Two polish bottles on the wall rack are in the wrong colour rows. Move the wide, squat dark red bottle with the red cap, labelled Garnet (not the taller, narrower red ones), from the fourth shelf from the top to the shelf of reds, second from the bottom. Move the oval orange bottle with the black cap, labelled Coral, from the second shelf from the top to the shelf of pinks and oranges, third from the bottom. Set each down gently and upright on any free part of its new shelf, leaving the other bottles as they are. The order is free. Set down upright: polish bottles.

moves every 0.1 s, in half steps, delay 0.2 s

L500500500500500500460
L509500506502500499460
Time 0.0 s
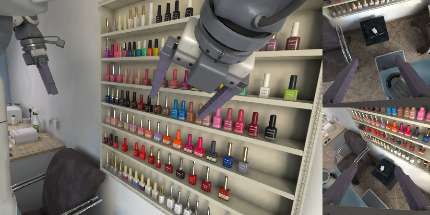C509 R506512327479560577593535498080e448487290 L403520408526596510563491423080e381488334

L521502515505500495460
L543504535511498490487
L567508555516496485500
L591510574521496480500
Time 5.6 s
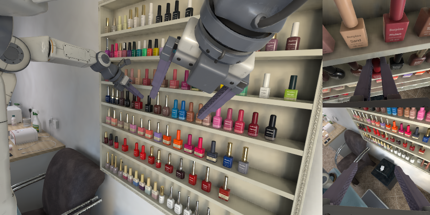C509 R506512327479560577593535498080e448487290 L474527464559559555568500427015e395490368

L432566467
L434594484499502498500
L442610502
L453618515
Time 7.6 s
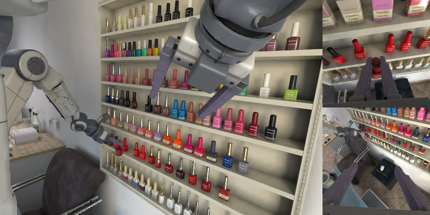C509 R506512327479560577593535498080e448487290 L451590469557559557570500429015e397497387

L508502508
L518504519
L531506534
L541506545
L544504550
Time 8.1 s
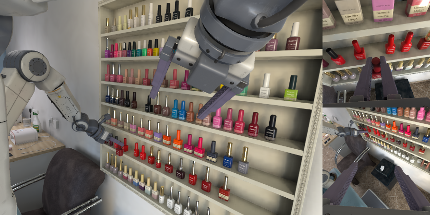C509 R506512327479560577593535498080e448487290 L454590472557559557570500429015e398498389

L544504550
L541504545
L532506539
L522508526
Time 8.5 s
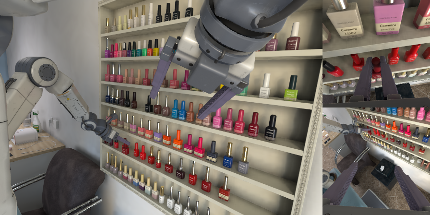C509 R506512327479560577593535498080e448487290 L460591478557559557570500429015e402502394

L513510515
L507512506
L503510503
hold
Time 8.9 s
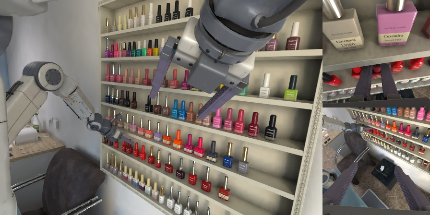C509 R506512327479560577593535498080e448487290 L463593482557559557570500429015e404505397

hold
hold
L500502500500500500510
L500502500500500500507
hold
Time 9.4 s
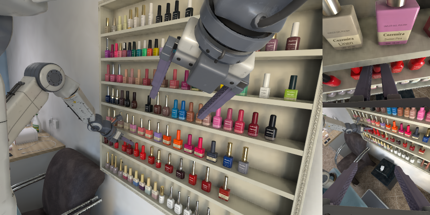C509 R506512327479560577593535498080e448487290 L463593482557559557570500429022e404505397

hold
L497500497
L488496489
L475492475
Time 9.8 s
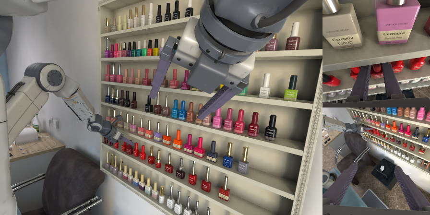C509 R506512327479560577593535498080e448487290 L463594482557559557570500429022e404505397

L460480460
L448466444498500500500
L446434435499502498500
L451406432499504496500
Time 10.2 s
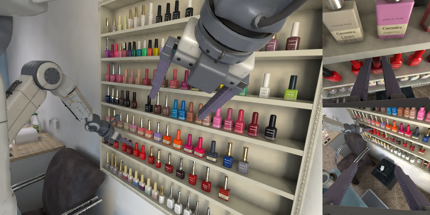C509 R506512327479560577593535498080e448487290 L459592478557559557570500429022e401502393

L469378441502504492500
L485364451504504491500
L501354463509504490500
L511350472509506490500
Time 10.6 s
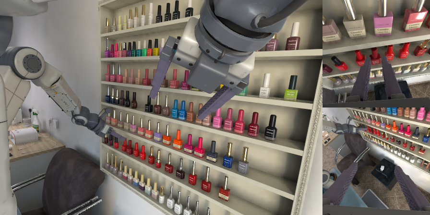C509 R506512327479560577593535498080e448487290 L452577468560557556569498428022e393493378

L519348480511506490500
L525348483511506488500
L527348484511504488500
L527346482509504488500
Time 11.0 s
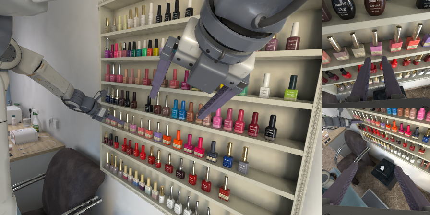C509 R506512327479560577593535498080e448487290 L454554464564551557567498426022e389488365

L527346482509504490500
L528348480509506490500
L528350480508506492500
L528350478508504492500
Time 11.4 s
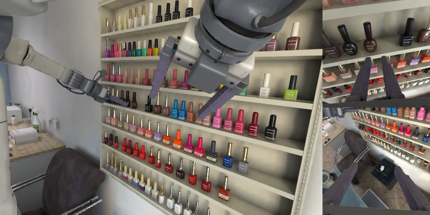C509 R506512327479560577593535498080e448487290 L458530461569543558565498424022e386487357

L528350478506504491500
L529350474506504491500
L529350474506502493500
L529350472506502493500
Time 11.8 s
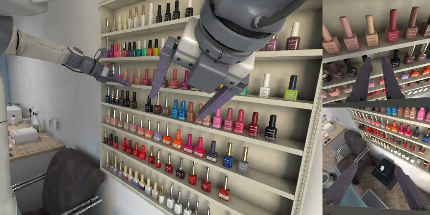C509 R506512327479560577593535498080e448487290 L463503457573537558563499422022e385487355

L530352470506500493500
L528354468508500494500
L526364467508500492500
L526376469506498491500
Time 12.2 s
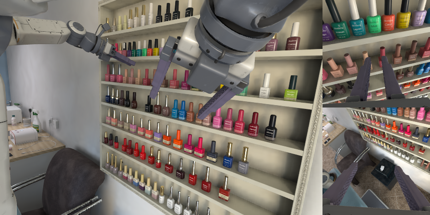C509 R506512327479560577593535498080e448487290 L467483453574534558562499422022e387487357

L520402476506498493500
L514430483
L509460488503500497500
L503480495
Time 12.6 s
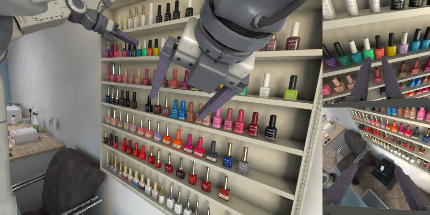C509 R506512327479560577593535498080e448487290 L472463449574529560563500422022e391488361

hold
hold
hold
L509504506
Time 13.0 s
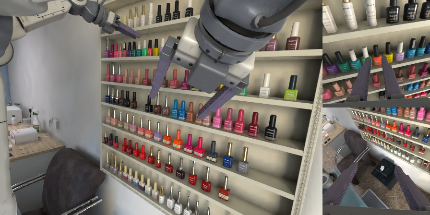C509 R506512327479560577593535498080e448487290 L472461448575528560563500422022e391488362

L519508515
L534512529
L546516538
L550514541
L550514541
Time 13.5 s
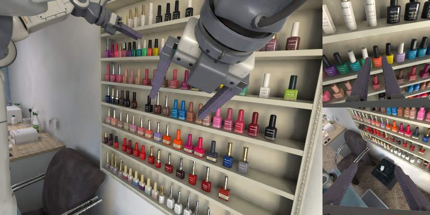C509 R506512327479560577593535498080e448487290 L476462451575528560563500422022e394489366

L544512538
L540510532
L533508526
L526504521
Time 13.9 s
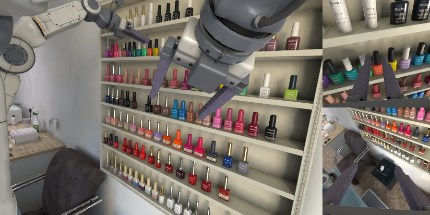C509 R506512327479560577593535498080e448487290 L483464457575528560563500422022e401493374

L517502514
hold
L503500503
hold
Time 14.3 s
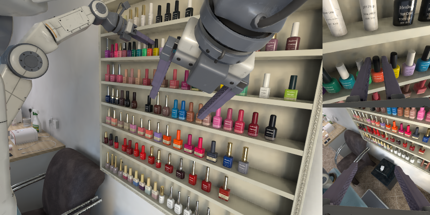C509 R506512327479560577593535498080e448487290 L487465460575528560563500422022e405495378

hold
L500500500500500500478
hold
hold
hold
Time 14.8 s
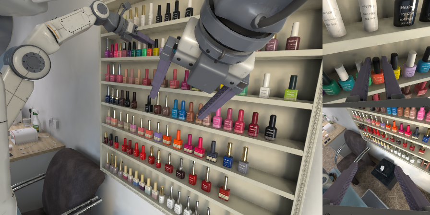C509 R506512327479560577593535498080e448487290 L487465460575527560563500422014e405495378

L500496500
L500488500
L500484500
hold
hold
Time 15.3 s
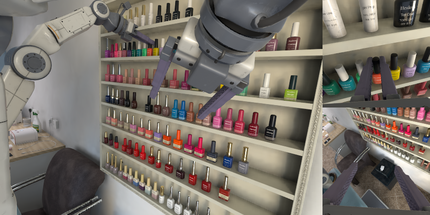C509 R506512327479560577593535498080e448487290 L487464460575528560563500422014e406496380

hold
hold
hold
L492498490
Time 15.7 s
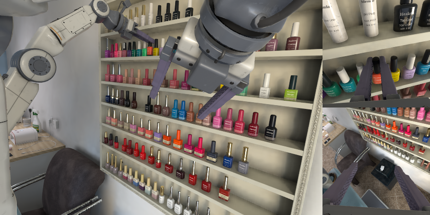C509 R506512327479560577593535498080e448487290 L487463460575528560563500422014e407497381

L484498482
L474498471
L468500463
L463506448500502500500
L463516431500504500500
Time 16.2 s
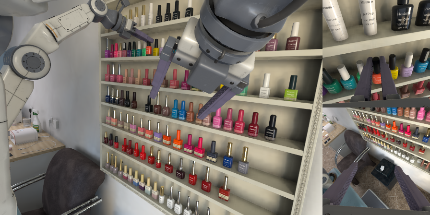C509 R506512327479560577593535498080e448487290 L484463457575527560563500422014e402493374

L482540413500508498500
L507570405499512496500
L535596408499516494500
L553610416500516492500
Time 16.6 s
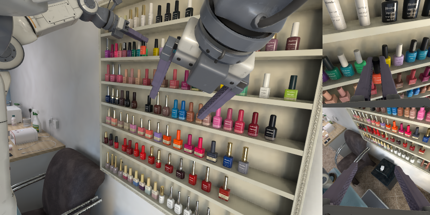C509 R506512327479560577593535498080e448487290 L480466447577526559561500421014e391488360

L568614424502514492500
L577614428502514492500
L581610427501512494500
L583608428501510494500
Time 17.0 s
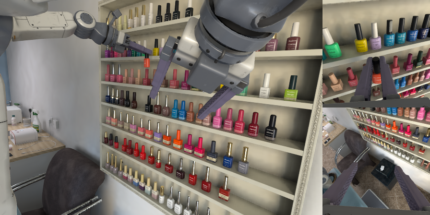C509 R506512327479560577593535498080e448487290 L490484432583522552553498415014e385487351

L586604426
L586602424499504496500
L589598421
L590594419498500500500
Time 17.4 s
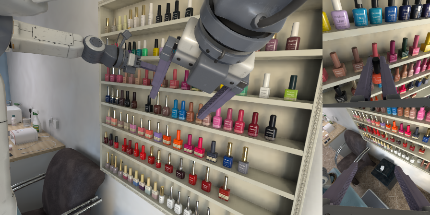C509 R506512327479560577593535498080e448487290 L504501421586519548550497413014e387487352

L592590417500498502500
L594588416499496504500
L594584416499494506500
L597582414499494506500
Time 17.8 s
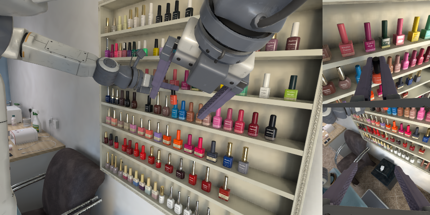C509 R506512327479560577593535498080e448487290 L516514410585519548550496413014e396488354

L597580414499494506500
L597578412501494506500
L599576413501494506500
L600576411500496508500
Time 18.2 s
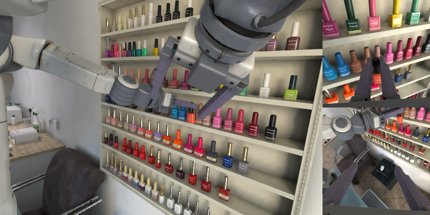C509 R506512327479560577593535498080e448487290 L532527397583522551553497415014e411492354

L600576411499496506500
L600576411499496506500
L599574413499496504500
L599574415499496504500
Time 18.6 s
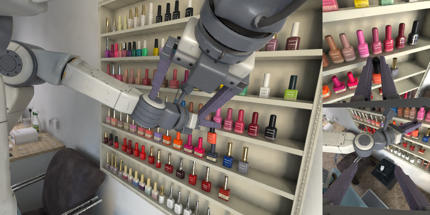C509 R506512327479560577593535498080e448487290 L550540382580526554556499417014e429501349

L593572422
L584566432
L568552449
L550538463
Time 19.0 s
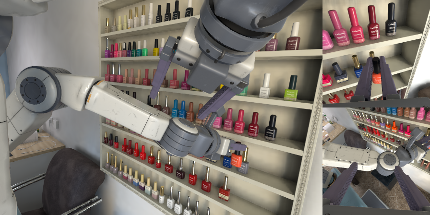C509 R506512327479560577593535498080e448487290 L565552369579528555558500418014e444515342

L529522480
hold
hold
hold
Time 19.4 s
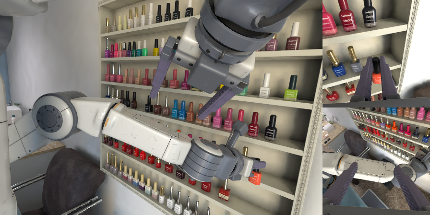C509 R506512327479560577593535498080e448487290 L571557365579528555558500418014e450523340

hold
L512502511
L522504526
L539506544
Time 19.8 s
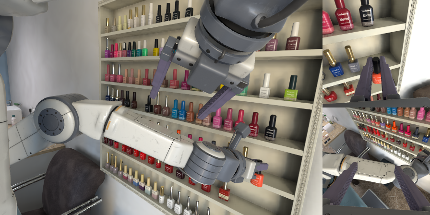C509 R506512327479560577593535498080e448487290 L572557365579527555557499418014e450523340

L548506555
L550506557
L545506552
L533508541
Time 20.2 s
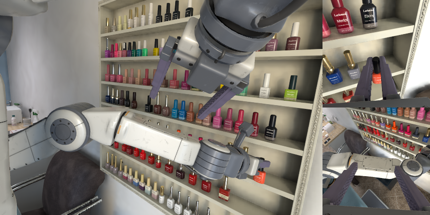C509 R506512327479560577593535498080e448487290 L578558372579528555557500418014e455531343

L522510526
L513512515
L506512508
L503508503
